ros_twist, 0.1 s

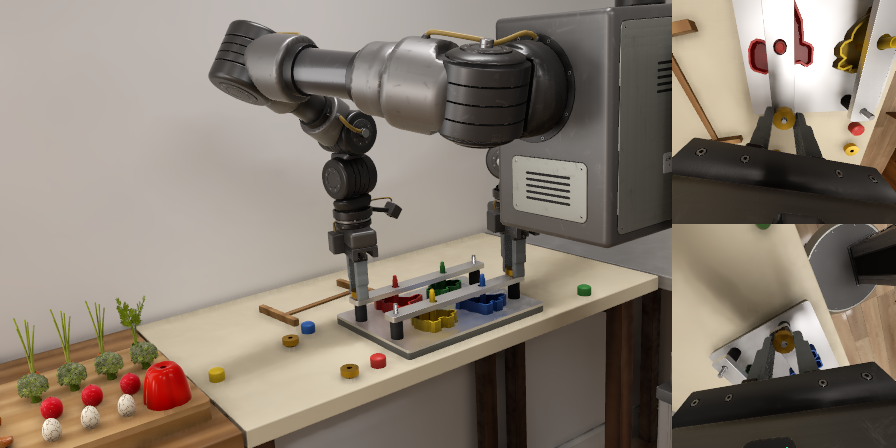R 371 -91 915, 0 0 -100, -96 28 0, 27. L 479 185 915, 0 -1 -100, -96 27 0, 28. Base. Camera -558 850 1347, 83 -50 -24, -53 -84 -8

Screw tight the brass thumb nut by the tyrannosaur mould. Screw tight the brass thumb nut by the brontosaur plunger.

right_twist: {linear: {x: 0.000, y: 0.000, z: 0.000}, angular: {x: 0.00, y: 0.00, z: 0.00}}
right_gripper: {position: 0.040}
left_twist: {linear: {x: 0.000, y: 0.000, z: 0.000}, angular: {x: 0.00, y: 0.00, z: 0.00}}
left_gripper: {position: 0.040}
cmd_vel: {linear: {x: 0.000, y: 0.000}, angular: {z: 0.00}}
